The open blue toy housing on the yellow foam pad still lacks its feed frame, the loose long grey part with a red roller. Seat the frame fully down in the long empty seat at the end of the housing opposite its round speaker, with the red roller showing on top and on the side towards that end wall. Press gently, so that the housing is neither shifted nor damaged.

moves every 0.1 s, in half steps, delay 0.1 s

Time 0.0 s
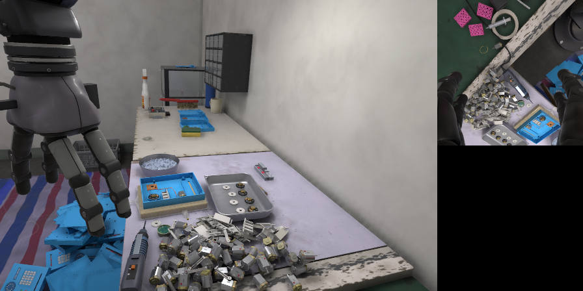C521 R455547317500600500413500549126t518426647i518574647m482574647r482426647e431486325

hold
R505500510501508498500t500506500i500494500m500494500r500506500
R511500526501520496500t500512500i500489500m500489500r500511500
R523500550502538494500t500511500i500489500m500489500r500511500
R534500572505554491500t500509499i500490499m500490499r500511499
R544498594507570490500t500506500i500489500m500489500r500511500
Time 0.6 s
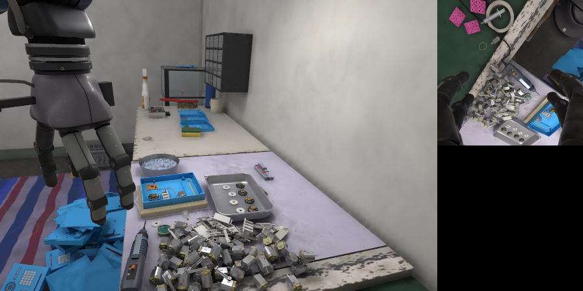C521 R459547327504600501428502569106t518439647i518561647m482561647r482439647e433486333

R550498602510576488500t500505500i500489500m500489500r500511500
R554496609512580489500t500506500i500488500m500488500r500512500
R556496610514580487500t500507500i500489500m500489500r500511500
R557496612518582488500t500508500i500489500m500489500r500511500
R558496610520582489500t500508500i500488500m500488500r500512500
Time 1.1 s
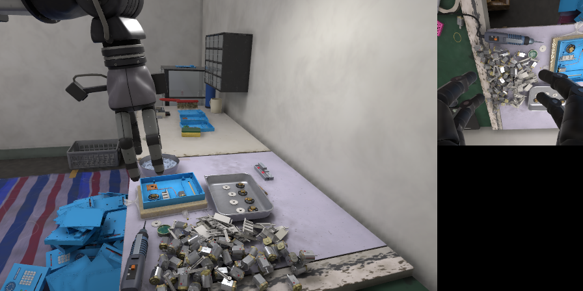C521 R474546354516599504490498599079t518449647i518544647m482544647r482456647e439486355

R562494609522580490500t500508500i500490500m500490500r500510500
R562494609522578490500t500509500i500495500m500495500r500505500
R564492610526580491500t500509500i500497500m500497500r500503500
R563492605527578493500t500501500
R566490604529576494500t500506499i500486498m500486498r500513498
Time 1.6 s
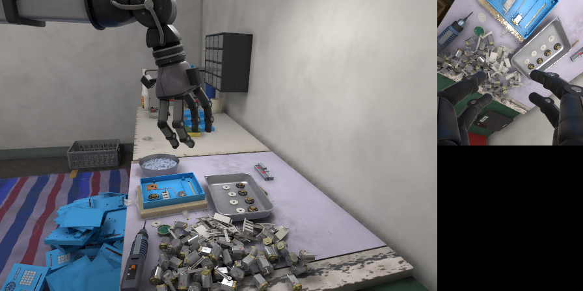C521 R490545383528596507556477579058t518461647i518535647m482535647r482465647e448486377

R568490605529576494500t500503500i500499500m500499500r500501500
R568488603531576492500t500505500
R568488603535576493500
R569488601537574494500
R571488599537574494500
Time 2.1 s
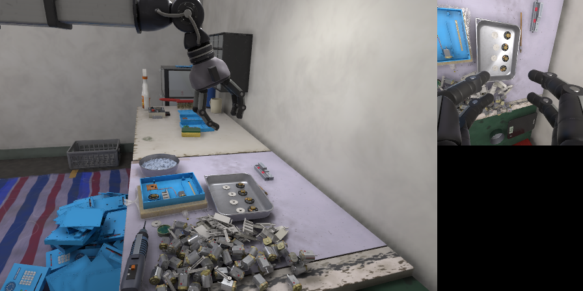C521 R509542410540591511589459519052t518466647i518533647m482533647r482467647e460486399

R572486598539574494500
R571486595541572495500
R569484593545570496500
R568484588545568496500
R566484590547568497500
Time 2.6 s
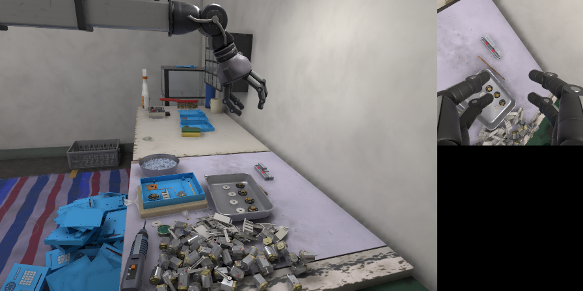C521 R526538432550586514580461454052t518466647i518534647m482534647r482467647e470486416

R566484590549568497500
R563484585548564499500
R560482580548562499500
R548484564540550499500
R534488547530536498500
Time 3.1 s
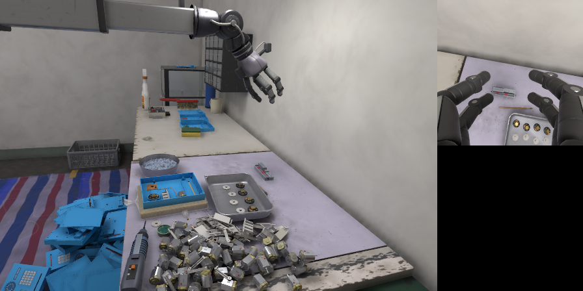C521 R544534455560578516534493406052t518466647i518534647m482534647r482467647e483486437

R518494526517520499500
R507496510
hold
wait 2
R501502498
R500510500e502510499
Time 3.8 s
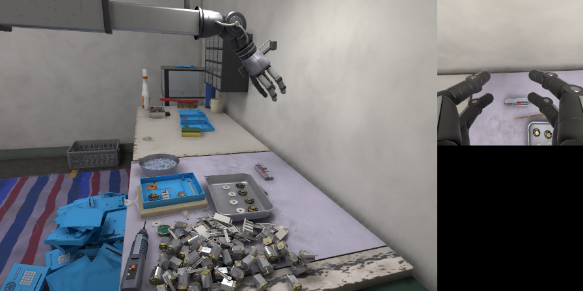C521 R546533459562576516526500403052t518466647i518534647m482534647r482467647e485486440

R500522500e501522498
R500534500e500534500
R500544500e502540499
R500552500e504546501
R500560500e508546502
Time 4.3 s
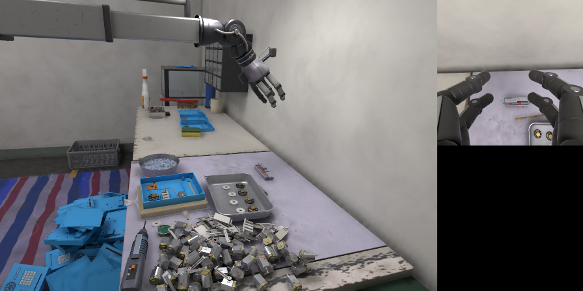C521 R546540459562577516526500403052t518466647i518534647m482534647r482467647e485495440

R500560500e508546500
R500554500e502546499
R500554500e502546499
R500554500e502546501
R500554500e502546501
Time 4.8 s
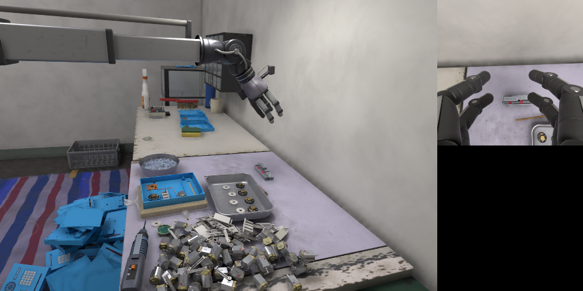C521 R546552459561578516526500403052t518466647i518534647m482534647r482467647e485505440

R500552500e500546500
R500554500e502546501
R500554500e502546501
R500554500e502544499
R500554500e501546498
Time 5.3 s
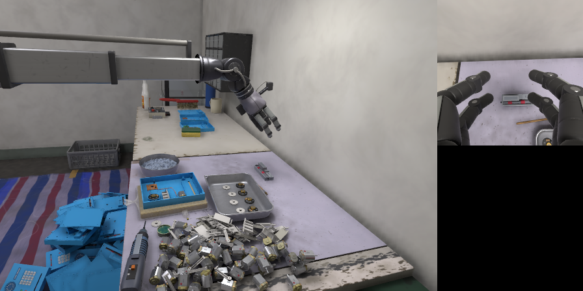C521 R546565459561578516526500403052t518466647i518534647m482534647r482467647e486517441

R500552500e500546500
R500554500e500546500
R500554500e502546501
R500554500e502544501
R500550500e499546498
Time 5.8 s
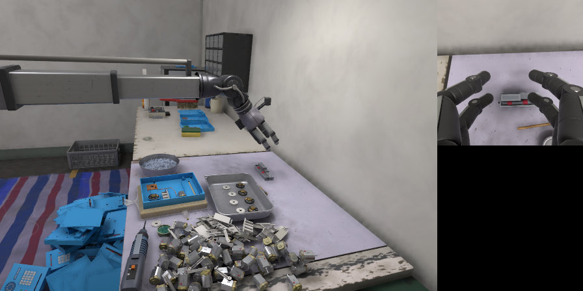C521 R546579459561578516526500403052t518466647i518534647m482534647r482467647e486532440

R500542500e494546498
R500530500e494536498
R500516500e498518499
hold
hold
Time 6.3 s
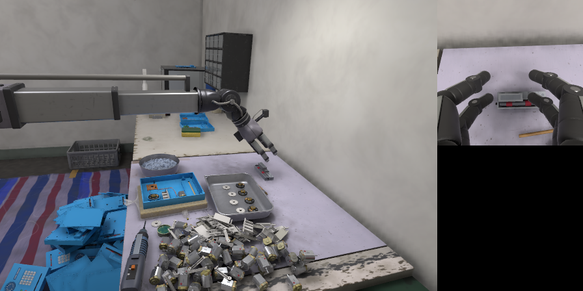C521 R546587459562576516526500403052t518466647i518534647m482534647r482467647e485540440

R500504500499500504500
R500510500498500508500
R502516501499500512500
R502520501498500516500
R502524501495500519500
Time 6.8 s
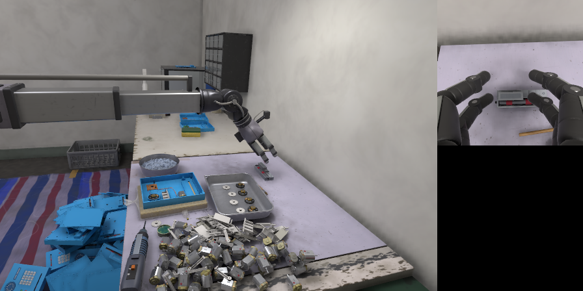C521 R546588459558580516526500403052t518466647i518534647m482534647r482467647e487539441

R504526501493500523500
R504526501493500525500
R504524501493500523500
R504516501495500519500
R502510501496500513500
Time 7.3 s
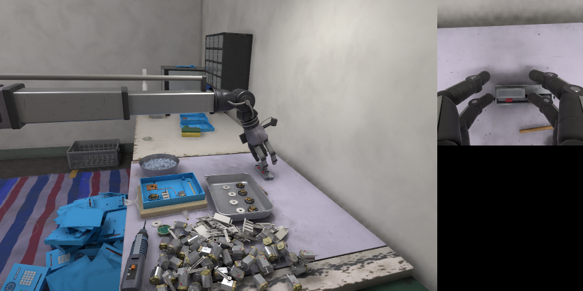C521 R547595459540591511526500403052t518466647i518534647m482534647r482467647e499539444

R502506501
hold
hold
hold
Rm500489500r500510500
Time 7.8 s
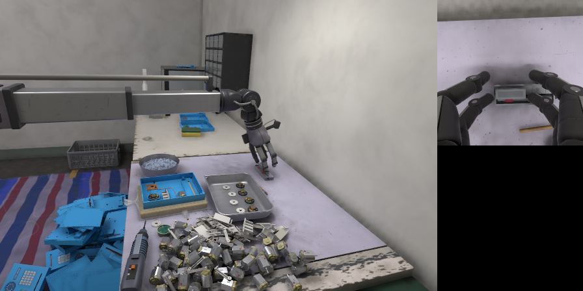C521 R547596459536593510526500403052t518466647i518534647m482534647r482467647e501539445

Rm500490501
Rm500490500r500510500
Rm500489500r500510500
Rm500488499r500511499
hold
Rm500489498
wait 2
R502498501
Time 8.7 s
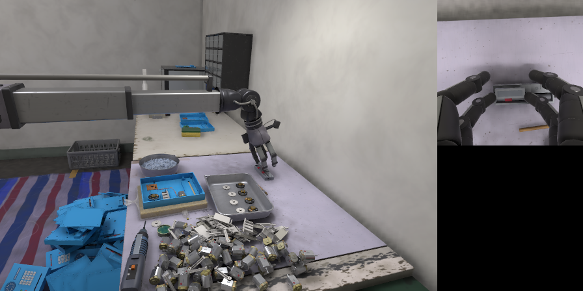C521 R547596459536593509526499403052t518466647i518534647m482528648r482471648e501539445

R502484501e501482498
R500466500e501466498
R500448500e497456497
R500444500e496452499
R500448500e498454499
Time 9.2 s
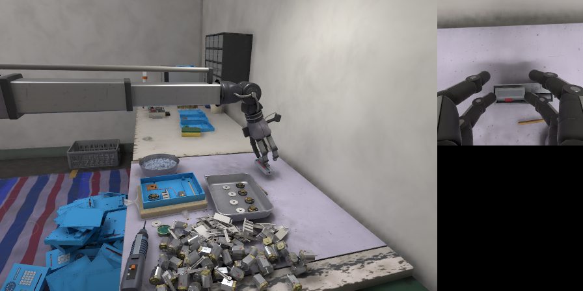C521 R547588459537592510526500403052t518466647i518534647m482528648r482471649e501531445

R500456500e504454501
R500474500e504472501
hold
hold
R498502499
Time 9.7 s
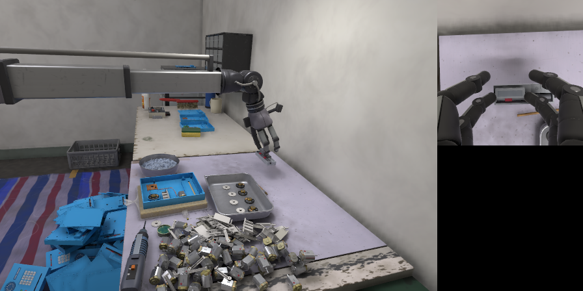C521 R547582459536593510526500403052t518466647i518534647m482528648r482471649e501525445

R493498496501492496500
R481494493502484492500
R469490485505470491500
R459490478505458489500
R452490472505448491500
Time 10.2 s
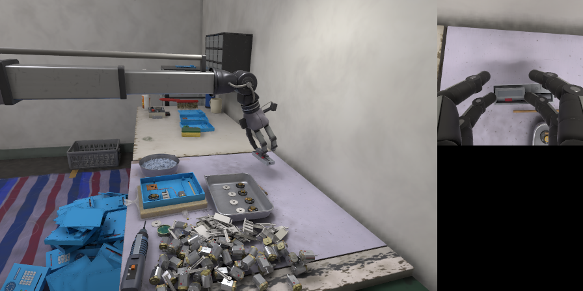C521 R541580456539590519544500410052t518466647i518534647m482528648r482471649e494525437

R448492471504444493500
R451494469503444497500
R451496467502442499500
R454498466502440499500
R454500466502440501500
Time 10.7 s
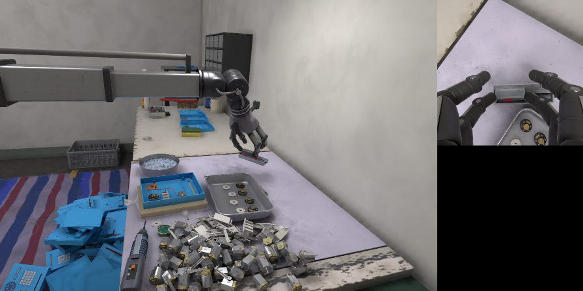C521 R529579450529588538580500439052t518466647i518534647m482528648r482471649e487525422

R455502466500442500500
R457500467500444500500
R458500465500444500500
R460500466499442502500
R460500464499440502500
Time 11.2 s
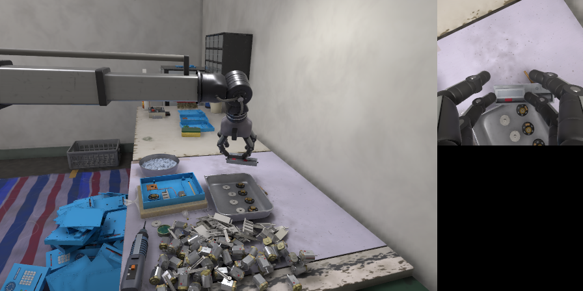C521 R515579440503588548600500492052t518466647i518534647m482528648r482471649e489525406

R462500464500442500500
R462500464500442500500
R464500465498442499500
R466500465498444501500
R464500465499444502500
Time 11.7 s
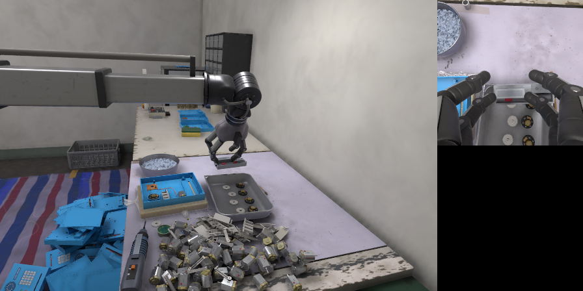C521 R505579431479588543590501543052t518466647i518534647m482528648r482471649e493525401

R466502465500442500500
R468502468498442499500
R467502470496442499500
R468504468497442497500
R469504470497442497500
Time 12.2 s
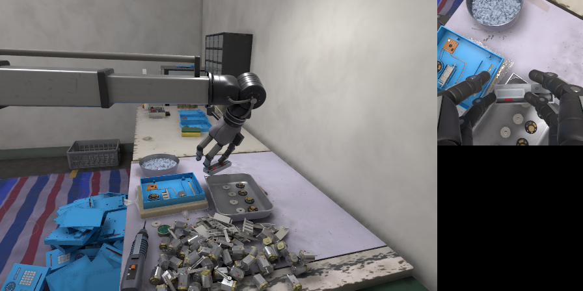C521 R496579422462588528561501579052t518466647i518534647m482528648r482471649e495525401

R469504470497442497500
R469504470497442495500
R469504470500442494500
R468504472500442494500
R470506473500444494500
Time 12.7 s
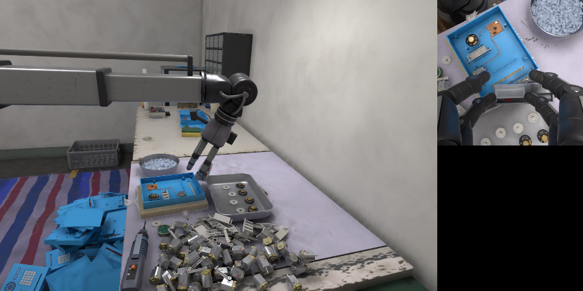C521 R487581413458591503508500600052t518466647i518534647m482528648r482471649e489525407

R472504475500446494500
R476504476500450494500
R480502482499460496500
R487500488501472498500
R493500496500486500500
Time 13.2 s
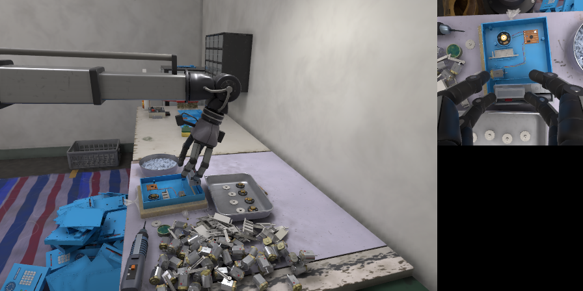C521 R482581407464592488469501595052t518466647i518534647m482528648r482471649e480525410

hold
hold
hold
R501502498
R499502498
hold
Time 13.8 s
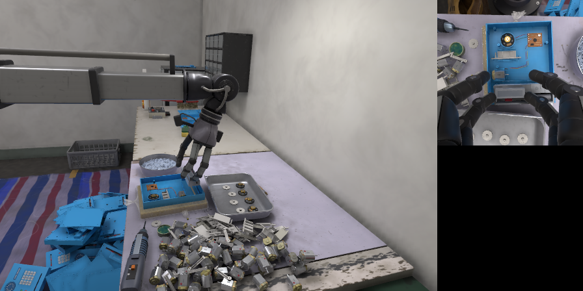C521 R481582407464592487468501595052t518466647i518534647m482528648r482471649e479525410

hold
hold
R500504500
R500516500e498516499
R500530500e498528499
R500532500e498532499
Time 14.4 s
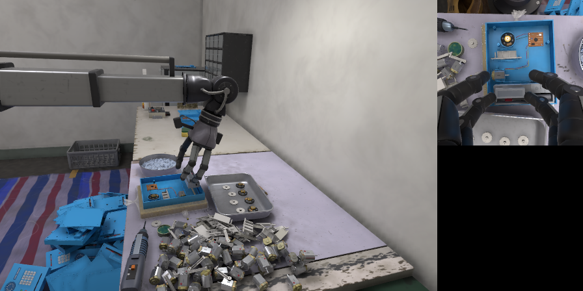C521 R481585407464592487468501595052t518466647i518534647m482528648r482471649e479528410

R500522500e498522499
hold
hold
hold
hold
R500502500
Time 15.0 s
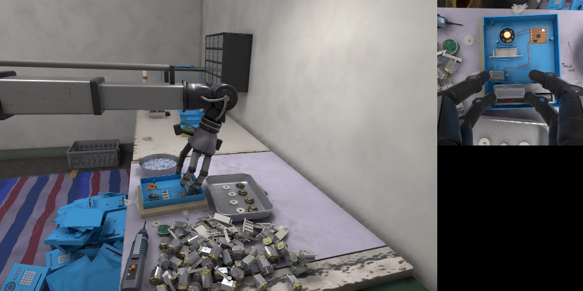C521 R481588407464592487468501595052t518466647i518534647m482528648r482471649e479531410

R500504500
R500508500
R500508500
R500508500
R500508500
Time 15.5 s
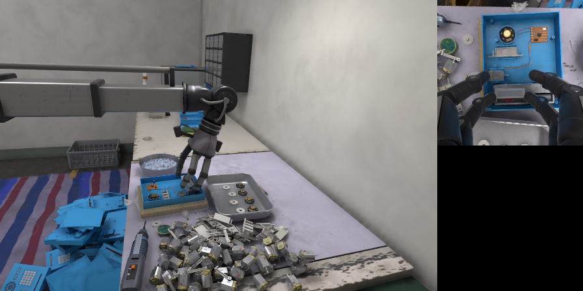C521 R481589407464592487468501595052t518466647i518534647m482528648r482471649e479532410

R500508500
R500506500
R500504500
hold
R500500500
